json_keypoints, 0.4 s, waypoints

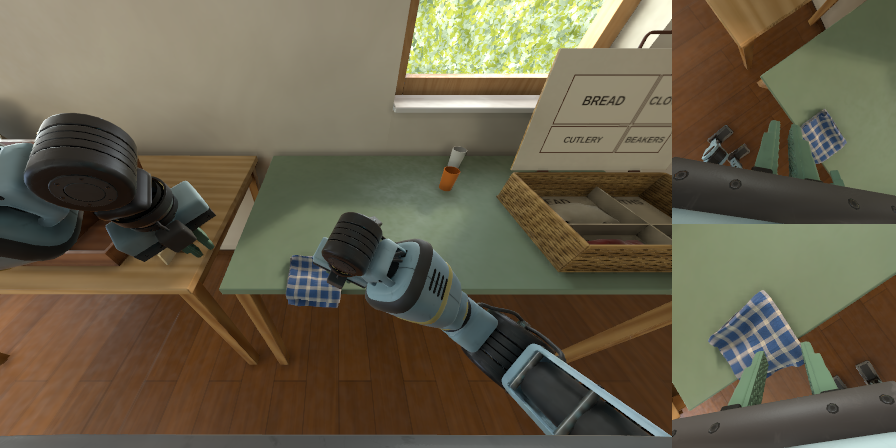R 474 -8 90, 37 7 -93, -37 -90 -21, 40. L 446 243 218, 29 1 -96, 66 -73 20, 12. Base. Head 0 45. Camera 189 0 530, 71 0 -70, 0 -100 0
{"right": {"points": [430.4, -16.9, 201.2, 485.4, 18.6, 96.2, 463.3, -35.5, 83.4]}, "left": {"points": [411.5, 242.1, 333.2, 456.8, 231.2, 221.5, 436.0, 254.3, 215.3]}, "base": [0.0, 0.0, 0.000], "head": [0.001, 0.779]}

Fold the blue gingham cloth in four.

{"right": {"points": [488.8, -17.7, 211.5, 502.1, 12.8, 92.4, 501.3, -47.0, 92.0]}, "left": {"points": [411.6, 242.0, 333.0, 456.8, 231.1, 221.3, 436.0, 254.1, 215.1]}, "head": [0.004, 0.778]}
